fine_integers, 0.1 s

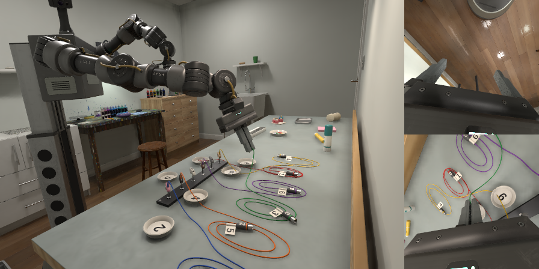R 703 -646 894, 32 -24 -92, -94 -22 -27, 2. L 520 -95 1051, 0 0 -100, 0 100 0, 110. Camera 450 -1241 1097, 18 96 -24, 98 -20 -6
70326,-64560,89425,-23500,19499,-6356,241,51957,-9473,105075,-3,-31405,-4,11000

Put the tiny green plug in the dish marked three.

70235,-60549,87534,-23006,18977,-6703,41,51876,-9532,105125,3,-31411,-10,11000
